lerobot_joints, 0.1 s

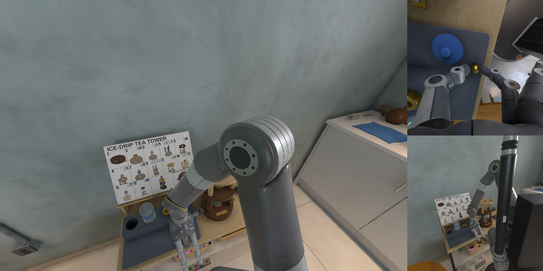R joints -25 25 28 134 -30 33 -148, 286 288 35, -5 -3 -100, -86 -51 5, 22, tips 0 -24 176, 30 125 157, 0 22 178, -30 125 157. Torso joints 645. Base. Camera 27 167 811, 81 9 -58, 12 -99 0
{"j1.pos": -25.2, "j2.pos": 24.9, "j3.pos": 28.2, "j4.pos": 133.6, "j5.pos": -30.4, "j6.pos": 33.5, "j7.pos": -148.0, "grip.pos": 14, "thumb_x.pos": 0.0, "thumb_y.pos": -23.5, "thumb_z.pos": 176.1, "index_x.pos": 30.3, "index_y.pos": 124.9, "index_z.pos": 156.9, "middle_x.pos": 0.0, "middle_y.pos": 21.8, "middle_z.pos": 177.7, "ring_x.pos": -30.3, "ring_y.pos": 125.1, "ring_z.pos": 156.6, "t1.pos": 644.9, "forward.pos": 0.0, "left.pos": 0.0, "turn_left.pos": 0.0}

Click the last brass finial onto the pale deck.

{"j1.pos": -25.2, "j2.pos": 24.8, "j3.pos": 28.2, "j4.pos": 133.6, "j5.pos": -30.4, "j6.pos": 33.5, "j7.pos": -148.0, "grip.pos": 13, "thumb_x.pos": 0.0, "thumb_y.pos": -24.5, "thumb_z.pos": 176.1, "index_x.pos": 30.3, "index_y.pos": 124.8, "index_z.pos": 157.0, "middle_x.pos": 0.0, "middle_y.pos": 17.8, "middle_z.pos": 178.7, "ring_x.pos": -30.3, "ring_y.pos": 125.1, "ring_z.pos": 156.8, "t1.pos": 644.9, "forward.pos": 0.0, "left.pos": 0.0, "turn_left.pos": 0.0}
